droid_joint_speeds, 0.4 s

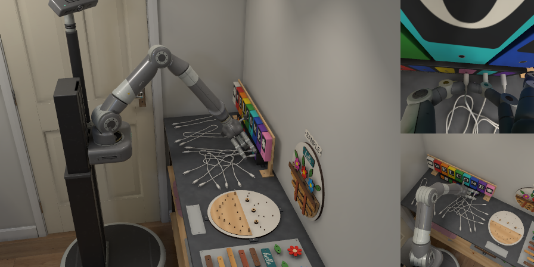R joints -22 42 -18 102 3 5 95, 761 53 897, 56 -9 -83, 0 -99 11, 4, tips 0 -17 159, 30 122 159, 0 10 161, -30 126 155. Torso joints 764. Base. Camera 215 -1890 2144, 13 85 -50, 99 -16 -1

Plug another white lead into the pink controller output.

[-0.43, 0.14, -0.41, 0.20, 0.18, -0.58, 0.33, 0.84, 0.000, -0.020, -0.003, 0.000, 0.001, -0.002, 0.000, 0.026, -0.003, 0.000, -0.003, 0.003, 0.000, 0.000, 0.000, 0.000]
